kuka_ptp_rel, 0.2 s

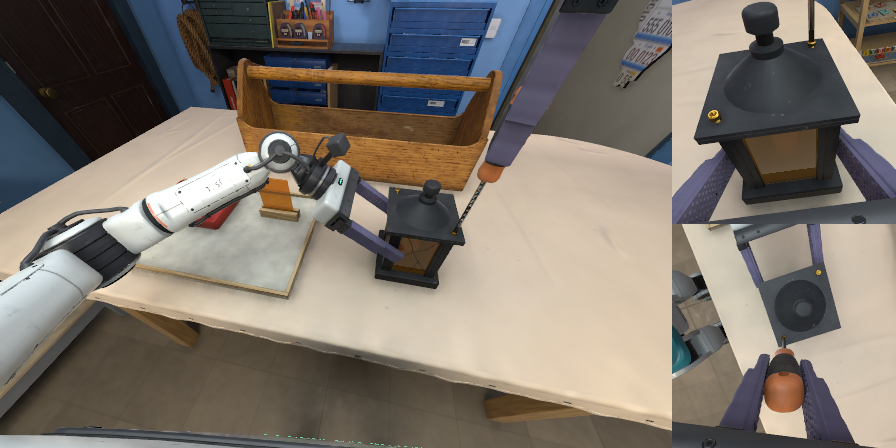R joints 135 35 -98 91 -52 107 4, 395 -168 299, 0 -1 -100, 83 -56 0, 33. L joints 66 26 -64 93 -76 62 -43, 452 -93 83, -11 -82 -57, -99 13 0, 102. Torso joints 396. Base. Camera 151 5 416, 69 4 -72, 6 -100 0

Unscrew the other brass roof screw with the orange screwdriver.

R: PTP_REL {A1 -0.17, A2 -0.04, A3 -0.02, A4 0.05, A5 -0.20, A6 -0.09, A7 -24.92}
R: GRIP(0.2)
L: PTP_REL {A1 -0.15, A2 0.01, A3 -0.03, A4 -0.08, A5 -0.02, A6 -0.06, A7 -0.18}
L: GRIP(88.0)
SET_torso({t1 1.3})
